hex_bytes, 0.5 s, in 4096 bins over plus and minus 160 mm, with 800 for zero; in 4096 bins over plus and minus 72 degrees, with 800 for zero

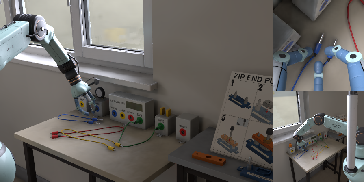R -236 602 1606, 42 90 -12, -45 9 -89, 28, tips 0 -22 146, 19 11 147, -20 11 147. Base. Camera 653, -1 30 95, 100 3 0

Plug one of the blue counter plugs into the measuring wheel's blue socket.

7DC7FD85F7FC8117B9CC8800800800800800800800800800800800800
